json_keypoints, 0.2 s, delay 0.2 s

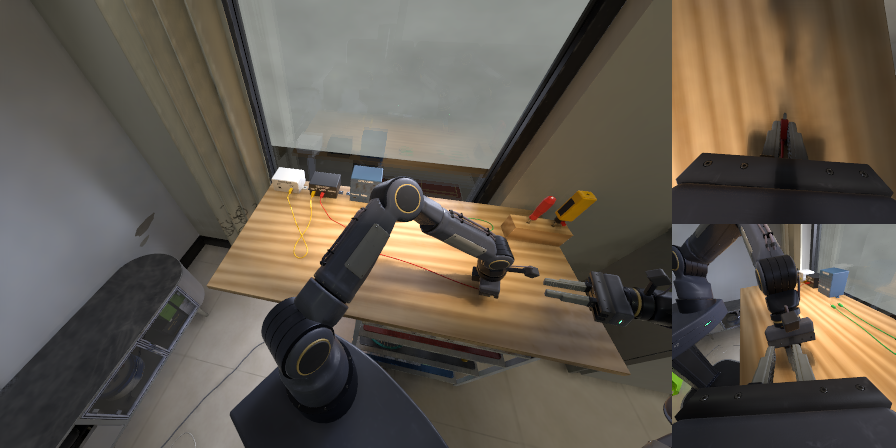R 607 -131 164, -32 88 -34, 94 34 -1, 24. L 604 -43 18, 25 -27 -93, -92 -38 -14, 10. Base. Camera 29 56 702, 46 49 -74, 73 -69 0
{"right": {"points": [645.2, -236.8, 204.6, 586.1, -138.2, 163.7, 627.7, -123.2, 163.4]}, "left": {"points": [573.6, -10.3, 129.8, 590.0, -48.5, 16.3, 617.2, -37.2, 20.3]}, "base": [0.0, 0.0, 0.000]}

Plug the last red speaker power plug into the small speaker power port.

{"left": {"points": [573.4, -10.2, 148.4, 594.4, -46.6, 35.5, 612.7, -39.1, 38.3]}, "base": [0.1, 0.1, 0.000]}
